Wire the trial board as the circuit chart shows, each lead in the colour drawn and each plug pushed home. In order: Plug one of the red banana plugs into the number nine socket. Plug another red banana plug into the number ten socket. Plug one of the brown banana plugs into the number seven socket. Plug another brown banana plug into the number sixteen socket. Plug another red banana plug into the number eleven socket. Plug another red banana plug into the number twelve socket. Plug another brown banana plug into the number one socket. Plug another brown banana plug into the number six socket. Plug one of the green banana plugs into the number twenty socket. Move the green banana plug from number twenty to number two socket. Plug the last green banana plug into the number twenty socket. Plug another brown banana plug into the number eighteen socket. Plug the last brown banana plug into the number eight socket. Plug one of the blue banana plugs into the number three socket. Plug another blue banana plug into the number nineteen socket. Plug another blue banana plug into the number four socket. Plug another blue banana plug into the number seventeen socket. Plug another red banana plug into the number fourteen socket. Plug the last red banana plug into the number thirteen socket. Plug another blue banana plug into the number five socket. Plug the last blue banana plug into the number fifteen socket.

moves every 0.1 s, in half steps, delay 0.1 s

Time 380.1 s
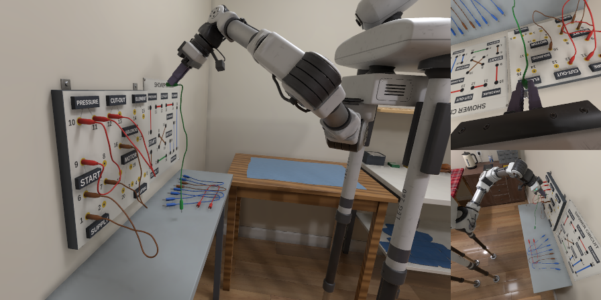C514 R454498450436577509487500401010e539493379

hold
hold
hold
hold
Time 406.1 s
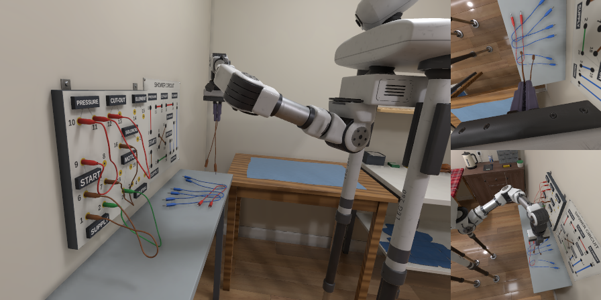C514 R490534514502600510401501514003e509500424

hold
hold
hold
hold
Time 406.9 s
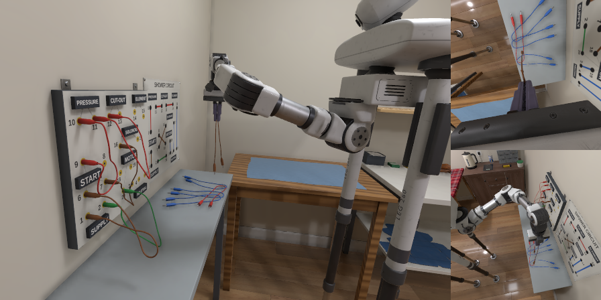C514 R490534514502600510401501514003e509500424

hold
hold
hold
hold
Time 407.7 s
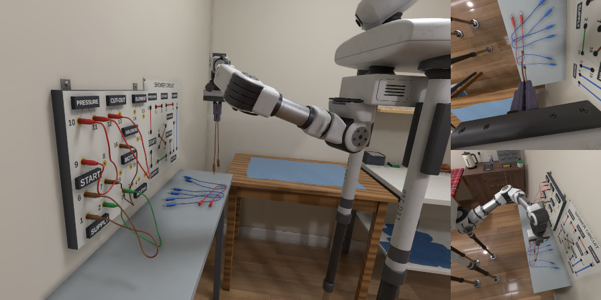C514 R490534514502600510401501514003e509500424

hold
hold
hold
hold
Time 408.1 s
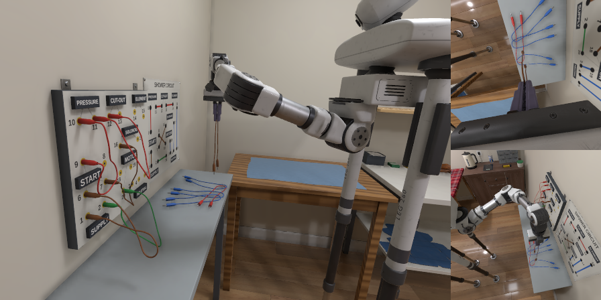C514 R490534514502600510401501514003e509500424

hold
hold
hold
hold
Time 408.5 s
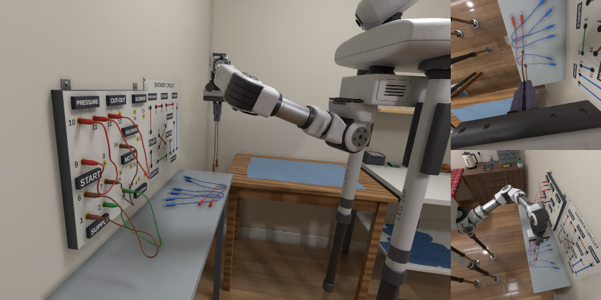C514 R490534514502600510401501514003e509500424

hold
hold
R481500473500500506500
R460500444499500511500
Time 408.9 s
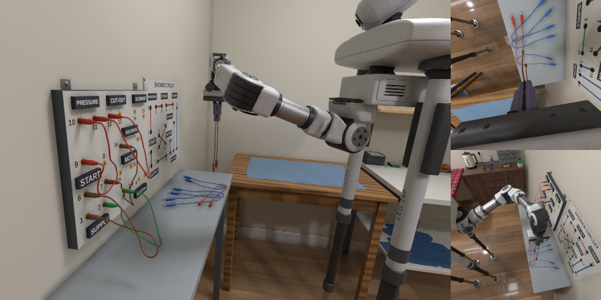C514 R490534514501600510401500514003e509500424

R445500421499500511500e515506438
R438500413500500513500e522502432
R435500410499500515500e526502431
R434500408499500515500e525510435
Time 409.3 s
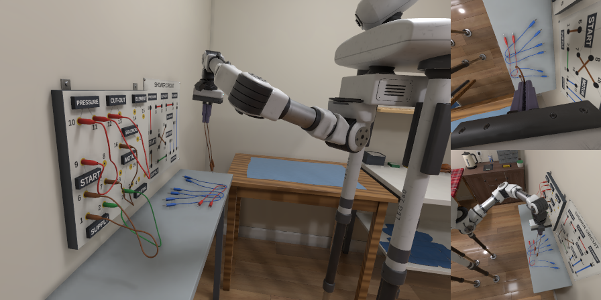C514 R477534496492599510401491514003e513501412

R434500408499500515500e526512439
R435502410499500515500e527512443
R440506414499500515500e526512450
R446510419498498513500e525514454
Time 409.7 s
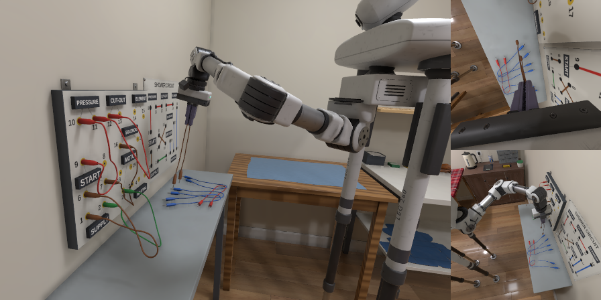C514 R463534476481598509403480514003e519503398

R454512429497498511500e521514462
R462516441497500509500e520514466
R467520445497500509500e518514471
R469522445497498509500e518516471
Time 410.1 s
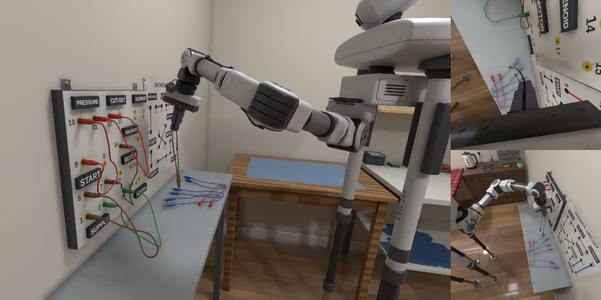C514 R454537461473596507405472514003e523506390

R472526446499498509500e518518471
R477532451498498507500
R493544460
R508554474497500499500
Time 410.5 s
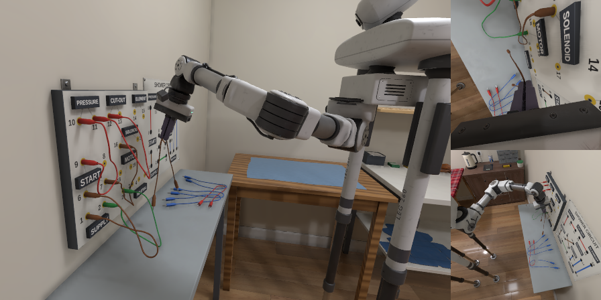C514 R449544450467594505407467513003e527511384

R520560485499500496500
R529560491498500494500e515526480
R537560492499500492500e517524480
R546558491499500490500e518522479
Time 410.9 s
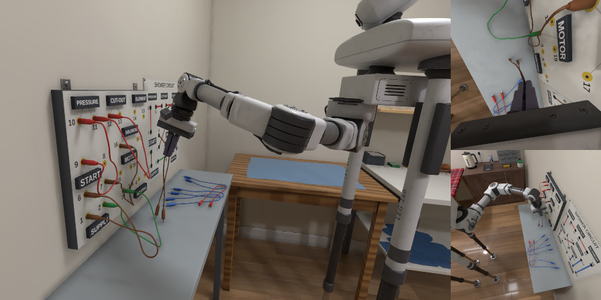C514 R454557447470595504406470514003e531517379

R558556490498500488500e524522475
R570556490497500484500e525522475
R572558489498500482500
R570558488498500482500
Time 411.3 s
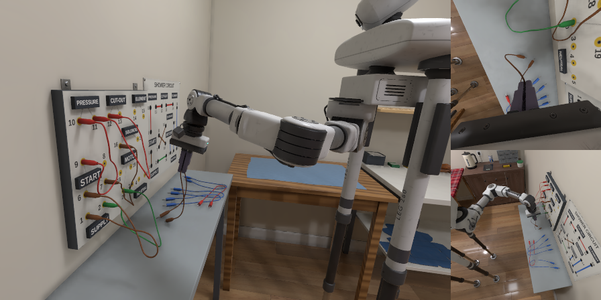C514 R467569445479598503403479514003e536522374

R566562489497500484500
R562566490498500486500e519526487
R556570490498500486500e519530487
R548572493498500486500e514528491
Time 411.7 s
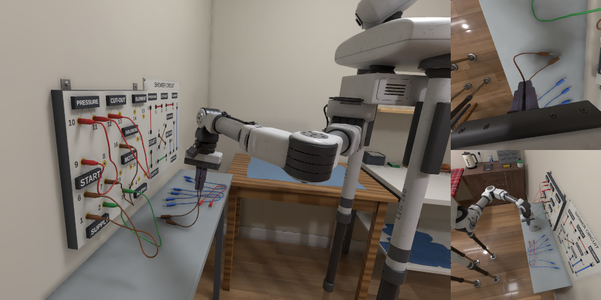C514 R481583443491600501401491514003e541529370

R538572494499500490500
R526566496499500492500
R520564496
R513564496499498496500
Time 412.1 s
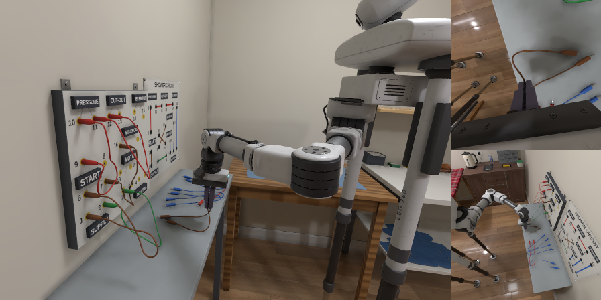C514 R489598442498600501401498514003e544536368

R510560499
R508550499499500498500
R506528498e502506499
R502508499
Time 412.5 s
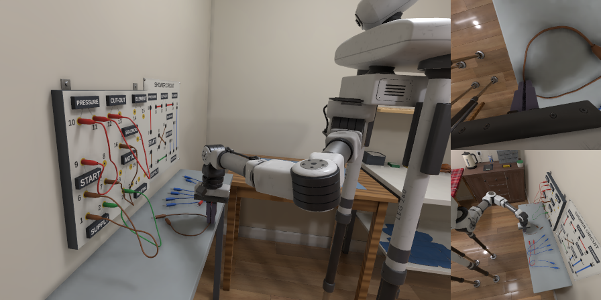C514 R491610442500600500401500514003e545543368

R500500500
hold
hold
hold
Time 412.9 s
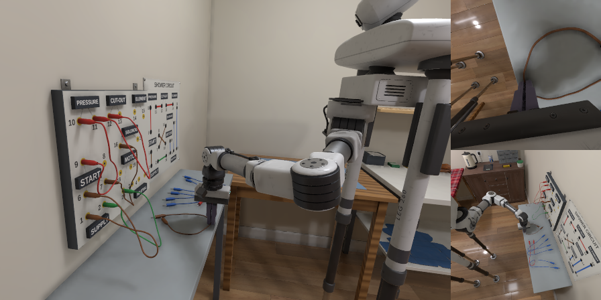C514 R491611442500600500401500514003e545542368

R500500500500500500519
hold
hold
hold
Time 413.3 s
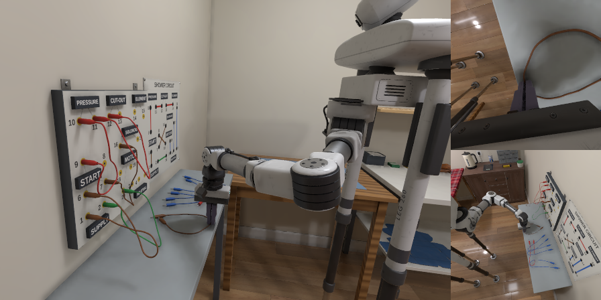C514 R491611442500600500401500514003e545542368

hold
hold
hold
hold
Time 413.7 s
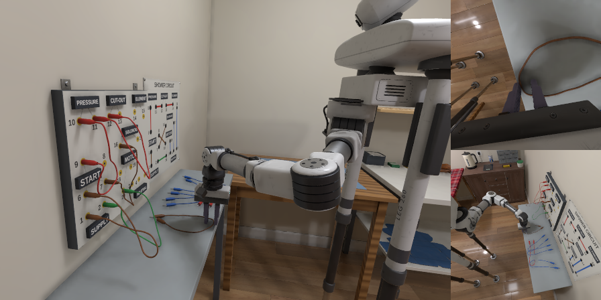C514 R491611442500600500401500514022e545542368

R496468501502494499500
R490442503502484499518
R481446506506462500500
R471464509511442501500
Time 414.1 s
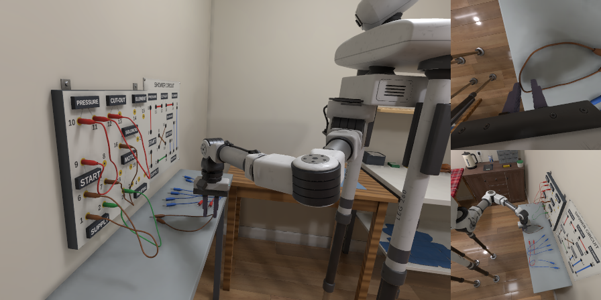C514 R490603442500600501400500505022e545540368

R465474509511434503500e497506503
R463476510511432503500e495502504
R463476508510432505500
R463476508511434507500
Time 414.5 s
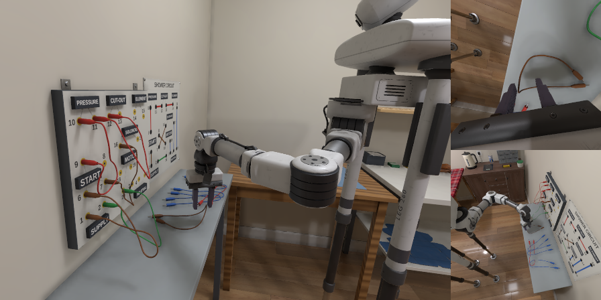C514 R482597444496599509410500456040e544541369

R463476508509434508500
R462474506509432508500
R462474506508432510500e490500508
R463476504506436511500e488496508
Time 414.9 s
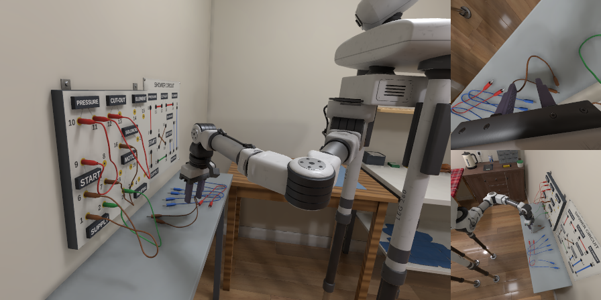C514 R474591445485598511443500418040e542543370

R470482504503448510500e486494509
R478486503502464506500e489494506
R488492502501480504500
R496498499501492502500
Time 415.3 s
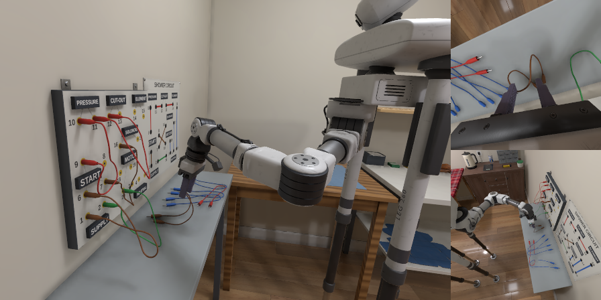C514 R468587446476597506475500403040e539542372

hold
hold
R525504494499500496500
R551510488498500494500
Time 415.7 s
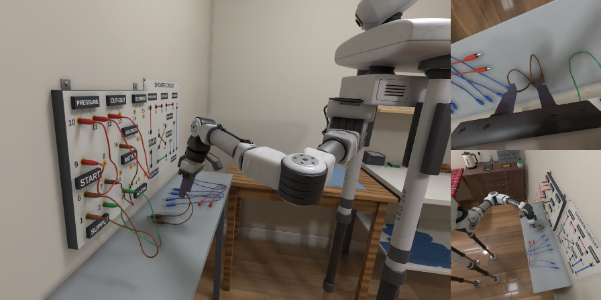C514 R468587446476597506476500403040e539542372

R560510484498500494500
R560504484498498494500
R548488484499494496500e527490481
R531474486499492498500
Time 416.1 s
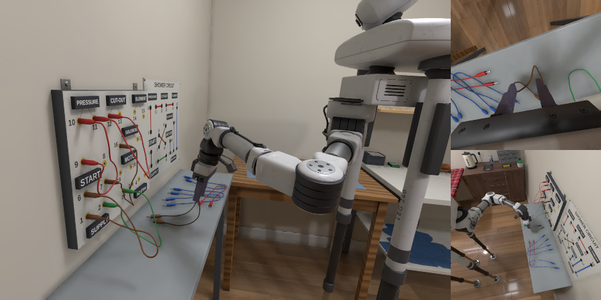C514 R481589443480598504478500403040e546543368

R516480491499494498500
R505492496
hold
R500500500
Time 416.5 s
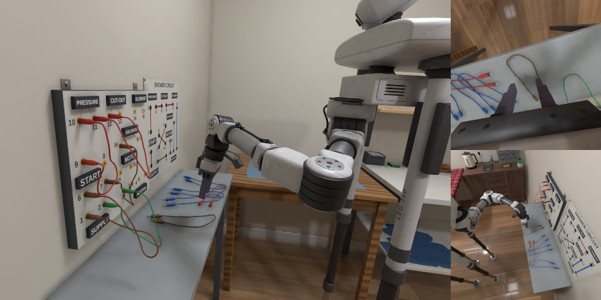C514 R484585441480598503481500402040e548541366

hold
hold
R473506494504502518486
R441512486509504539500
R414522482513506553500e554554484
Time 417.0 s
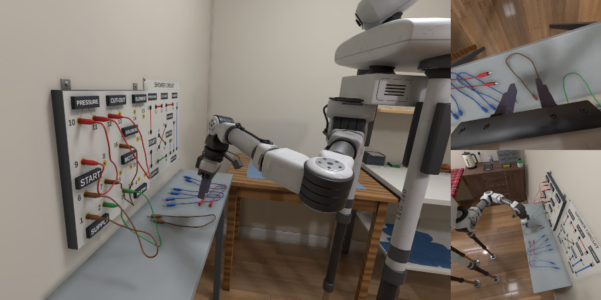C514 R482585440475597505481500402040e550542365

R394528484514506556500e547566495
R386536491511504545500e518564511
R390544498508502531500e487552525
R413540503503502516500
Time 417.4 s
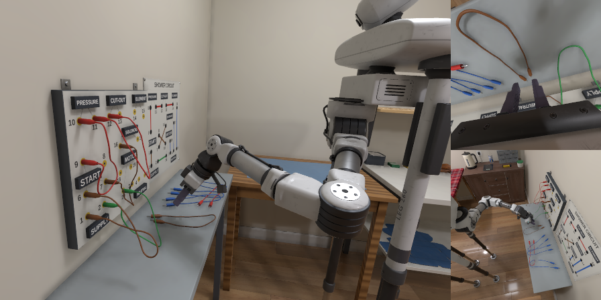C514 R461591437443581514477501403026e557555365

R439530505
R466516505
R488506502
R498500501501500502500
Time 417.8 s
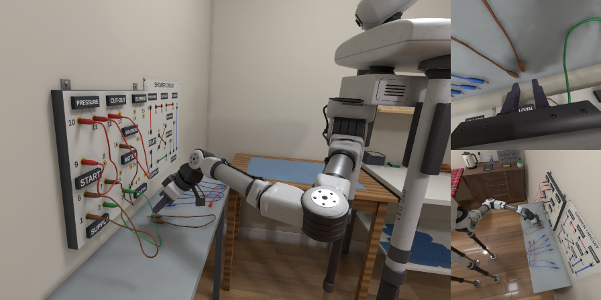C514 R447598438438577515476500403026e552559370

hold
hold
R501528502501494502500
R499554504501490502500
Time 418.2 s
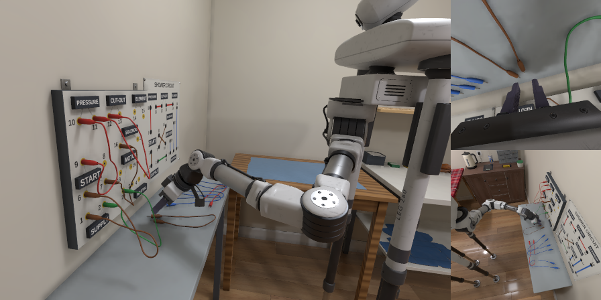C514 R446598438438577516476500403026e552560370

R499558504
R501544502501498502500e506518506
R502524499e505508503
hold
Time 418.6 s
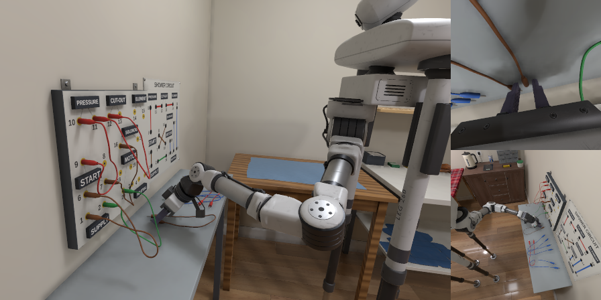C514 R446609439436576513481501402026e553566372

hold
R500508500499500498474
hold
hold
hold
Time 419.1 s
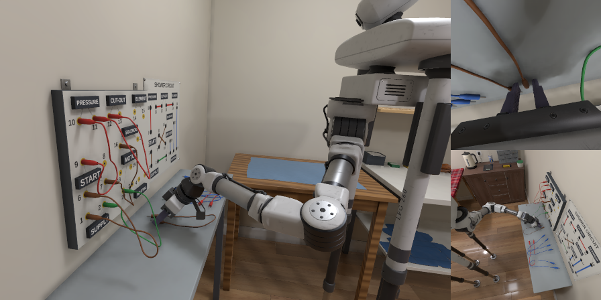C514 R446609439435575513481501402026e554567372

hold
hold
hold
hold
R510478497
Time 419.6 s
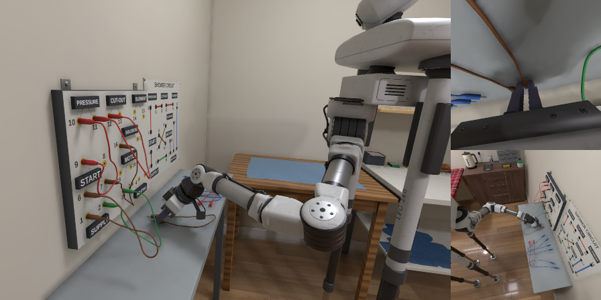C514 R447609439435575513481501402010e554567372

R520446496497498499500
R525414492e501458479
R527398485e504446473
R520394472499498498500e506442473
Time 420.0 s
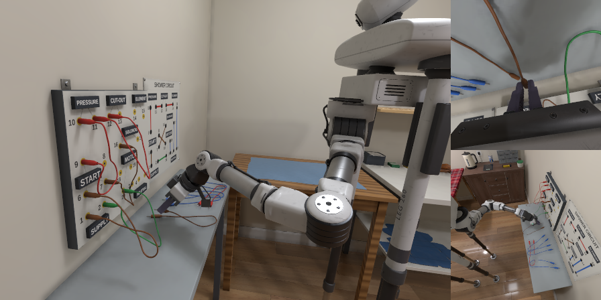C514 R451596438436576512482500402010e554562369

R508398460e508442474
R497402446502496499500e510444478
R485408442502494499500e505448484
R457424453e482452497
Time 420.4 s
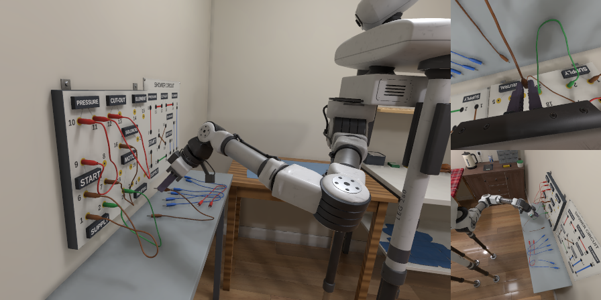C514 R452574428436576511484500401010e556550364

R431444470499496498500e454460515
R429470490e452472520
R446490503
R470498504499500503500
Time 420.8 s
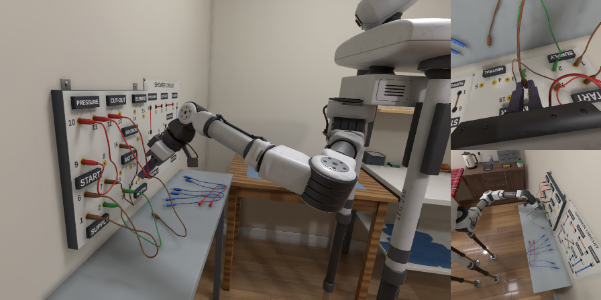C514 R439564422437577509486501401010e549541365

R488500502
R496500499
hold
hold
